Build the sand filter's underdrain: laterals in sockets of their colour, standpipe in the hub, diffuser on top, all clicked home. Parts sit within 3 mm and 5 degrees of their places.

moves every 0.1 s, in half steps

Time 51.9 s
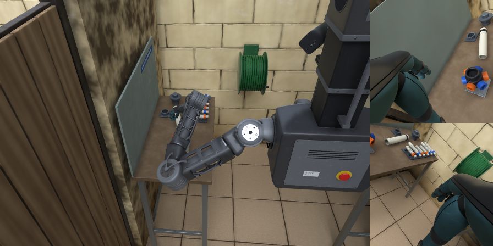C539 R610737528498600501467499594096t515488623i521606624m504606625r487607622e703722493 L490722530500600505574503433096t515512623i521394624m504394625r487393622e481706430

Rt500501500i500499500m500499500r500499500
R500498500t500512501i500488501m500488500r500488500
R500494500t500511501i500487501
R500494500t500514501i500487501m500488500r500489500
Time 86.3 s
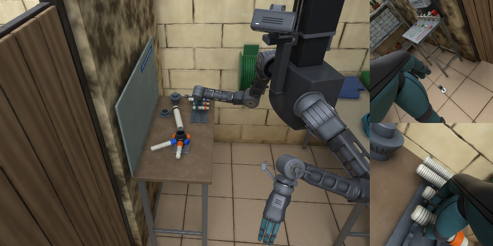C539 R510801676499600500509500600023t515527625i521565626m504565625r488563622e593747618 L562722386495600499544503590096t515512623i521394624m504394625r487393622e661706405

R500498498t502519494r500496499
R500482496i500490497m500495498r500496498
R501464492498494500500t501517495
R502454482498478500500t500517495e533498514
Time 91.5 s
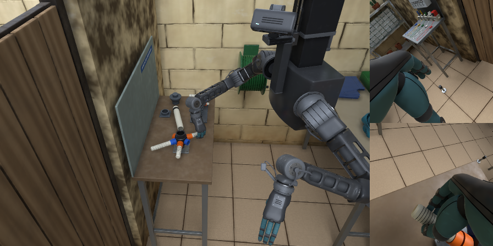C539 R511792590486594531545534417021t515528624i521565625m504564625r488563622e575726644 L563722386496600499544503590096t515512623i521394624m504394625r487393622e661706405

hold
Rt501530488i500483494m500492497r501494498
Rt504545477i499474489m500487495r501491497
Rt505549472i499471487m500486494r501491496
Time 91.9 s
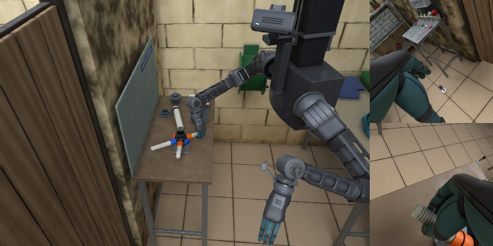C539 R511792590486594531545534417020t515530624i518565625m504564625r488563622e575726644 L563722386496600499544503590096t515512623i521394624m504394625r487393622e661706405

Ri500470486m501485493
Ri502469486r501491496
hold
R492498497t505548471r501492497
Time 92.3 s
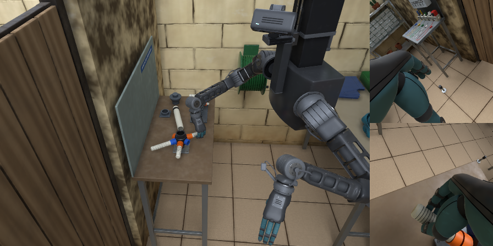C539 R511792590486594531545534417019t516530624i522564625m505564625r488563621e575726644 L563722386495600499544503590096t515512623i521394624m504394625r487393622e661706405

R485498494
R475496491
R467494488
R461492485t505548471m500485493r499493498
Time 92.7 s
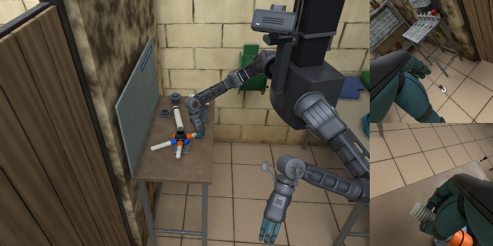C539 R510792590488594532546534418019t520531624i524565626m505564625r489563621e572727642 L563723386496600499544503590096t515512623i521394624m504394625r487393622e661706405

R459490485
R459490485
R461490485
hold
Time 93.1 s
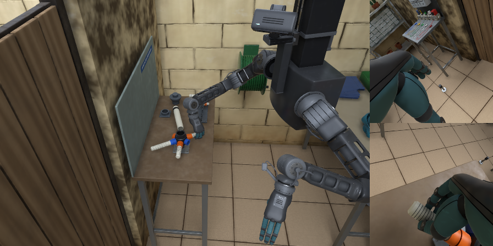C539 R509792590488594532547534418019t523531624i525565626m505564625r487563621e571728640 L564723386496600499544503590096t515512623i521394624m504394625r487393622e661706405

hold
R479492491
R492492497
R502494500
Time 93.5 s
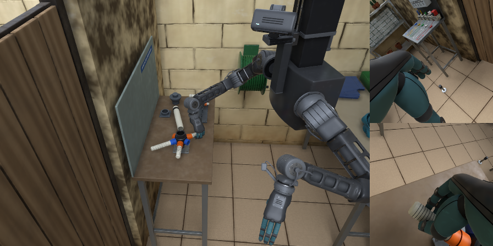C539 R509792590486594531546534418019t522531624i524565626m505564625r487563622e572727642 L563722386496600499544503590096t515512623i521394624m504394625r487393622e661706405

R510496503
R510496501t502548471r501492497
hold
hold
R506498499t501527490i497484495m500492497r501495499
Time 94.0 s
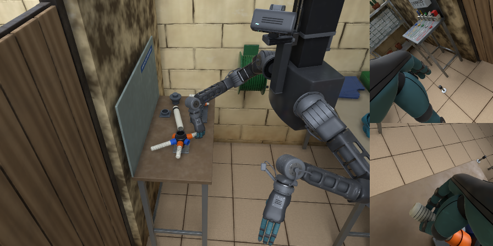C539 R510792590485594531545534418019t520530624i523565626m504564625r487563622e574726644 L562722386495600499544503590096t515512623i521394624m504394625r487393622e661706405

R504498498t501500500i500499500m500499500r500499500
R502498498t500498500i501502500m500502500r500502500
R500496498t500497500i501504500m500504500r500504500
R502474496t499491499i500510499m500510499r501507499
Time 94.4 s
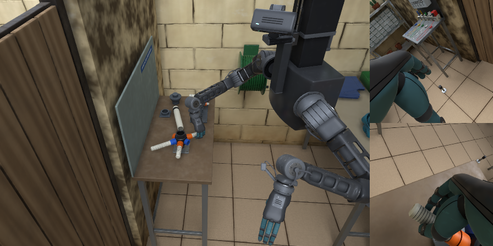C539 R510791590486594531545534417026t520526624i524568626m504567625r487566622e574727643 L562722386495600499544503590096t515512623i521394624m504394625r487393622e661706405

R508452501500502500500t497491499i498509499r501509499e507490513
R512446538498508504500t496494500i498504500m500504500
R516456581497512508500t496502500i498499500r500501500
R519474613497516512500t499514498i499491499m500496499
